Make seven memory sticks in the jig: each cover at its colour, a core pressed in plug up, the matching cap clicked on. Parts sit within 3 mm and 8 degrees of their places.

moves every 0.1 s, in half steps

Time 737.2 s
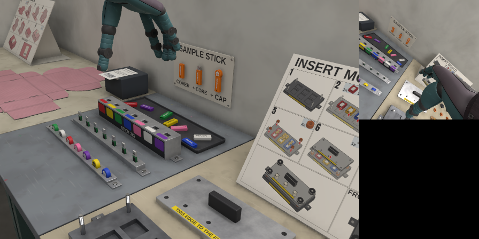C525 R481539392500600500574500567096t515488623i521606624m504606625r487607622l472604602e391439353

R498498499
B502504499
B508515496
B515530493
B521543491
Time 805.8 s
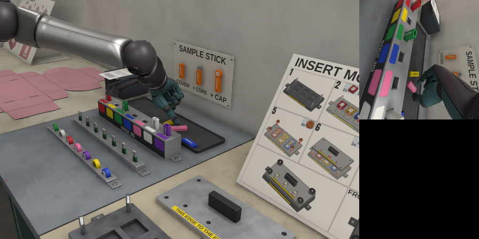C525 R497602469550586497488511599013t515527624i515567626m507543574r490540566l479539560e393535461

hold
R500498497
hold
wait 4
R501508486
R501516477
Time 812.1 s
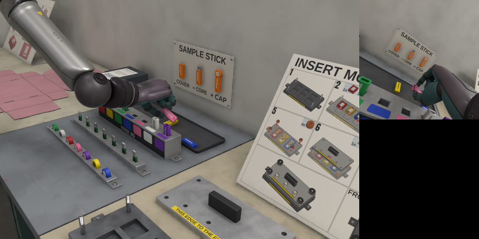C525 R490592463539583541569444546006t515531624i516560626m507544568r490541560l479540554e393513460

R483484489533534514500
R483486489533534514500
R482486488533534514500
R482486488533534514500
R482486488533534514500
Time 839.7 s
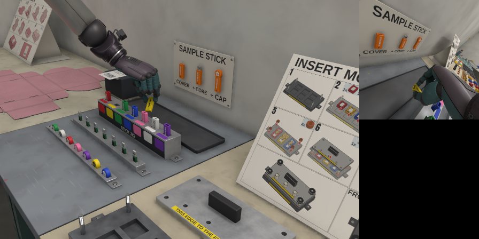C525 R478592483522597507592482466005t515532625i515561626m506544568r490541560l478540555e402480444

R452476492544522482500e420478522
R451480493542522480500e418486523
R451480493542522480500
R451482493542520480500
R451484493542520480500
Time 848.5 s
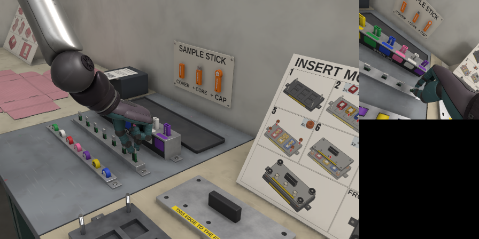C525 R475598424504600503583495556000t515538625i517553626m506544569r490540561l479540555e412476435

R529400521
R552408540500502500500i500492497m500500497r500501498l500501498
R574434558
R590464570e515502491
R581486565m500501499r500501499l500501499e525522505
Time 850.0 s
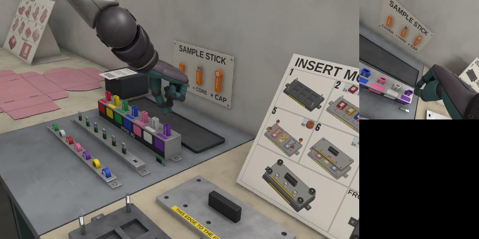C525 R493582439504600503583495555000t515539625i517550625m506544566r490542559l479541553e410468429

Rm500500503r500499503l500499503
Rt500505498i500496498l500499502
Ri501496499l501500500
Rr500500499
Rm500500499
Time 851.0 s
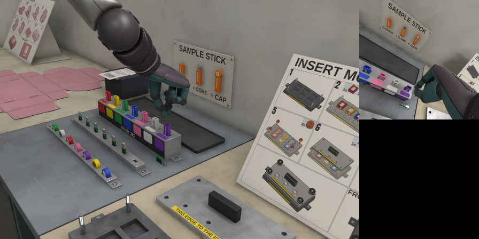C525 R493582433497599510582496557000t514537624i517550625m507544570r490541562l479540556e413468425

R498576423534486534500t500493500i498513501m500500506r500500502l500499504
R499612448536486535500r500500502
R501620467536486532500r500500502
R500594482526490524500i500502499r500500502
R498556490517494514500r500500502
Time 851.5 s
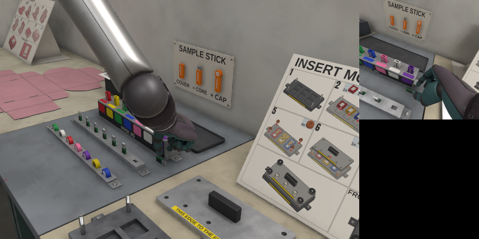C525 R493602425474592530577501564006t515532624i515562626m507544575r490541565l478539559e437486414

R498524496
Rt501501500
hold
Rt500501500
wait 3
R497498500
hold
hold
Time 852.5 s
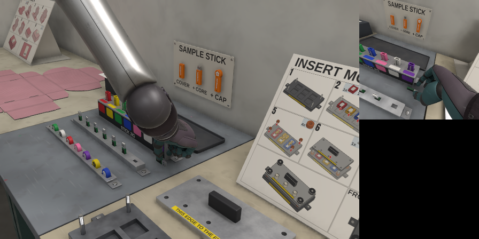C525 R492604425473591532576500564005t515532624i516562625m507544575r490541566l478539559e439489412

R499498502
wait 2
R498508499501512498500
R497520497501524498500
R495526496501524498500
R495524496t500504500i500496500
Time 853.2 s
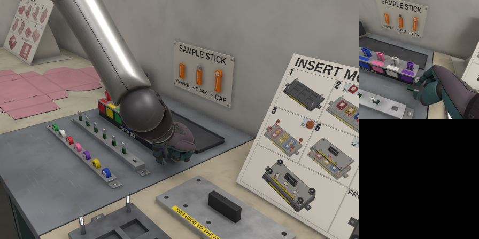C525 R492606425476591535582499557005t515532624i516562625m507544575r490541566l478539559e439489412

R498518499
R498512499t500504500i500496500
Rt500504500i501495500
R498502499t500504500
Rt500505500i501494500
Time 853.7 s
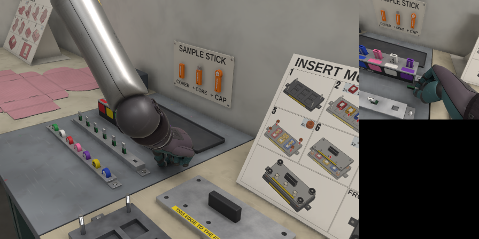C525 R492609425477591536583499555000t515537625i516556626m507544575r490541566l478539559e440491412

Rt500505500
Rt500504498i501496498m500500499
Rt500508497i501493497m500500497r500500497l501500498
R497494500
R497476500t500510497i501492497m500500497r500500497l501500497e491488508
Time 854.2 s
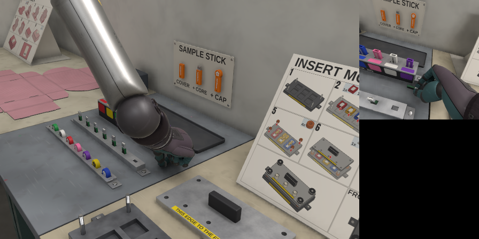C525 R492609425477591536583499555000t516538625i517554626m507544572r490541564l479539558e440491412

R497460500494500495500t500508498i501493498m500500497r500500497l501500497
R496452502483500486500t500506499i501494499m500500497
R495452506472500477500m500500497r500501498l500501498
R494454508465500471500
R492456509463500469500
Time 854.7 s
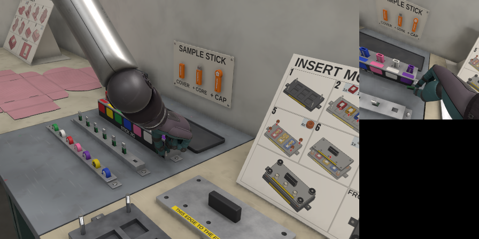C525 R492600425487596524583497555000t515538625i517554626m507544568r490541560l479540554e432482418

R492458509461500468500
R493458512461500468500
R494458513461500468500
R493460515461500468500e410488574
R493462518461500468500e404500582
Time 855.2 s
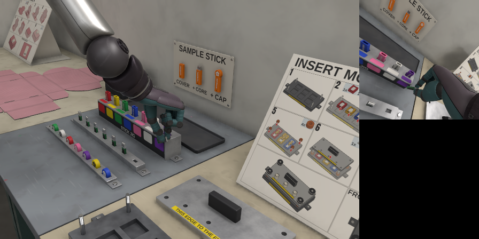C525 R492592427510599497582494556000t515538625i517554626m507544568r490541560l479540554e415474431

R493464518461500468500e401520589
R495464519461502468500e394534591
R493466521463502469500e390552593
R495466525463500469500t501508497i501493497
R496468527461500468500m500500499r500500499
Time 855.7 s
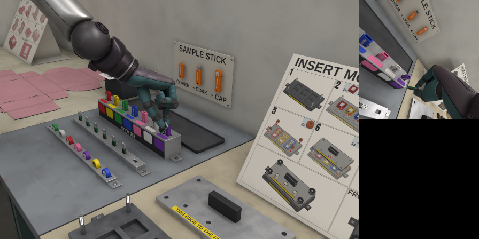C525 R492585430531590471581491558000t515538625i517554626m507544568r490541560l479540554e393481449

R496470527461500468500t501509497i501492497r500501498l500501499
R496472530463500467500m500500498
R496476533463500467500i501491497l500501498
R496484536463500467500t501508498i501492498l500500499
R497494539461500468500i501491497r500500499
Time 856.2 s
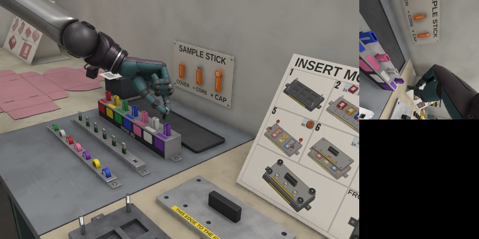C525 R492579436549570448579489561000t515539625i516554626m507544566r490542558l478541553e370502463

R496510533461500468500m500501499
R497524526461500468500t501507498i501493498
R499530514469500472500t501506498i501495498m500500501r500500501l501500501
R499524507480500481500m500499502
Rr500499502l501499502
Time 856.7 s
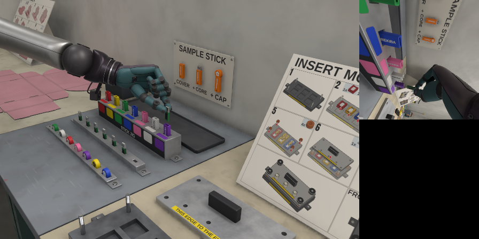C525 R492582441561544434577488563000t515539625i516554626m507544566r490542559l479541553e356533464

R500506497495500496500m500500502
hold
hold
R500498497
hold
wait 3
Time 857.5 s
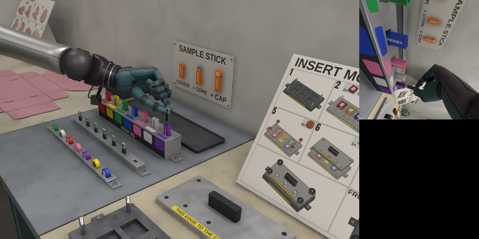C525 R492582441562542433576488563000t515539625i516554626m507544568r490541560l479540554e355536464

R501500496
hold
hold
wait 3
R498504496501498498500
R498508496501496498500
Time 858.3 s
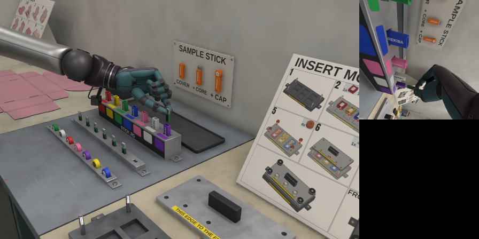C525 R492583440562542434576488564000t515539625i516554626m507544568r490541560l479540554e355536464

R498510496
R497510497
R498510499
R498510499
hold
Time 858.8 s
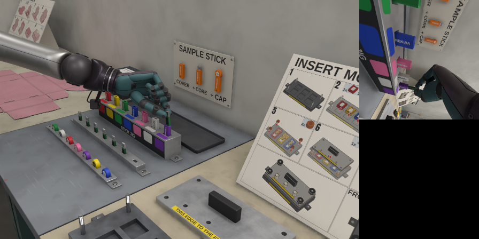C525 R491585441563541435575487565000t515539625i516554626m507544568r490541560l479540554e354540463

hold
hold
Rt503506499i501492498
Rt503506498m500500499
Rt503507498i501491497r499501499l500501499
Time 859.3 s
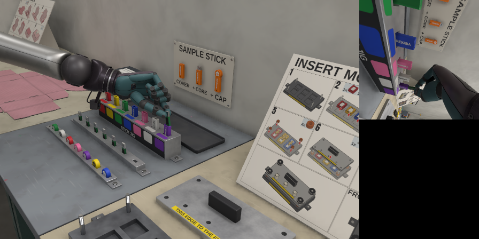C525 R491585441563541435575487565000t514539625i516554626m507544568r490541560l479540554e354540463

R501498496t503508497i502490496m500500498r499501498
R501492496m500500498l500501498
R501488496i501491497m500500498
R501490496t503507498i501493498
Rt502506499i501495499m500500501
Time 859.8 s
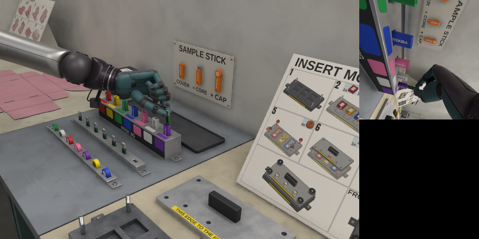C525 R492584440563542435575487565000t516539624i516554626m507544565r490542558l478541553e354539463

Ri501494498r500500501l500500501
Rm500500502l500499502
Rr500500502
hold
hold
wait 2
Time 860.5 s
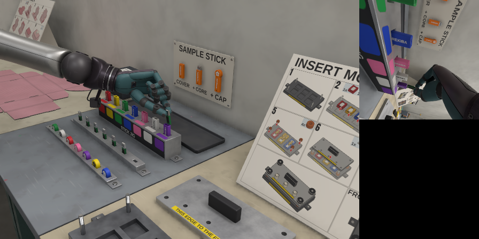C525 R492584440563542435575487565000t516539625i516554626m507544567r490542560l478540554e354539463

R500498497501498508500
R500496497503498518500
R501494496505498525500
R503494497505498525500
R501494498505498519500
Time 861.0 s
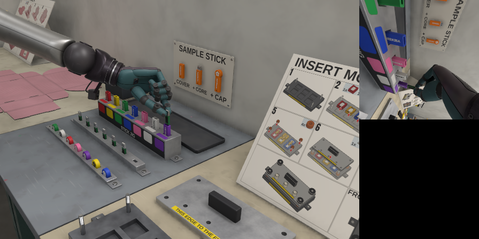C525 R492583440558551436575496566000t516539625i516554626m507544567r490542560l478540555e360525465

hold
hold
hold
hold
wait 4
R498502496
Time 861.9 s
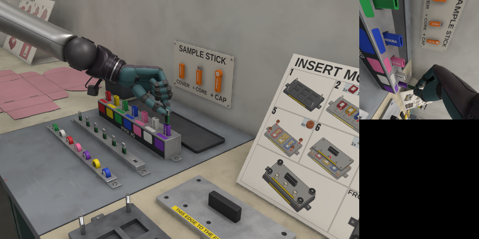C525 R492583441557553437575498566000t516539625i516554626m507544567r490542560l478540555e363518465

hold
R498504496
R500504497
R500506497
R500506497
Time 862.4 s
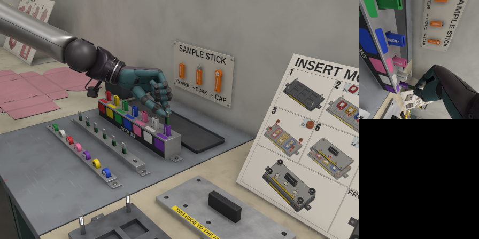C525 R491584440557553437575498566000t516539625i516554626m507544567r490542560l478540555e363519465

R500506497t500506498m500500501
R500506497
hold
hold
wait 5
R501504498
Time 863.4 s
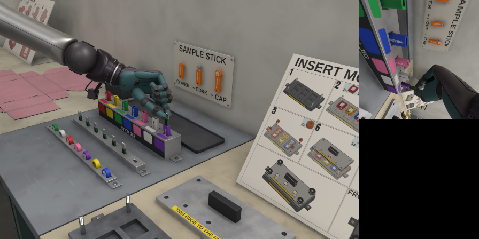C525 R491585440557553437575498566000t515539625i516554626m507544568r490542560l478540555e363521465

R500508500
R500512500
R500512497t501504499i501495499
R500512497t500501500i500498500
R500510497t500499500i500501500
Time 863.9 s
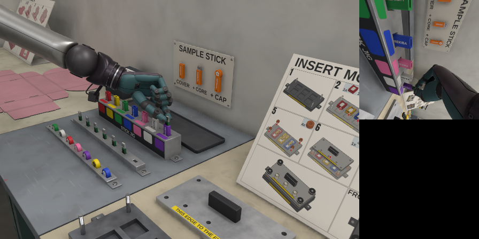C525 R492588441557553437575498566000t515538625i516555626m507544568r490542560l478540555e363523465

R500508497t500497500i500503500
Rt500495500i499506500
Rt500494499i499510499m500500503r500500502l500500502
Rt500496499m500499504r500498503
Rt500499499i499505498m500499505r500498503l500500503
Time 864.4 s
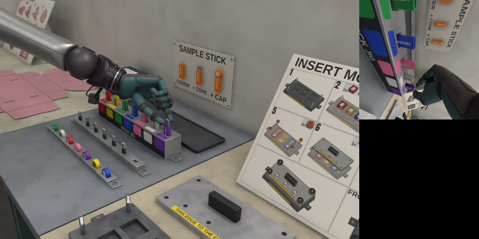C525 R492589441557553437575498566005t515532624i516560626m507544571r490541562l478540556e363524465

Ri500501500m500500502r500499503
Rt500501500m500500502
R500488497r500500502l501500501
R500470497
R500460497507502504500
